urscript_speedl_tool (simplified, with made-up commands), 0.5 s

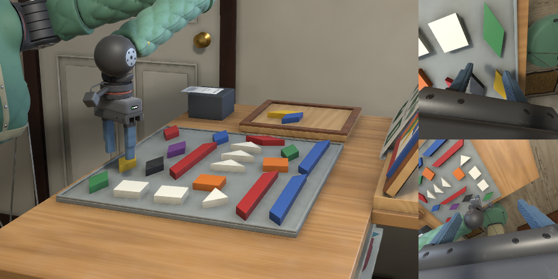R -166 60 1196, 0 100 0, -63 0 -77, 110. L -195 435 1337, 0 100 0, -72 0 69, 58. Camera 508, 0 29 96, 100 0 0

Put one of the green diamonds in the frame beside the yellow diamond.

right: speedl(in_tool([0.000, 0.002, 0.000, 0.00, 0.00, 0.00]), a=5)
right: rq_move(0)
left: speedl(in_tool([0.100, -0.003, 0.022, 0.01, 0.00, -0.25]), a=5)
left: rq_move(120)
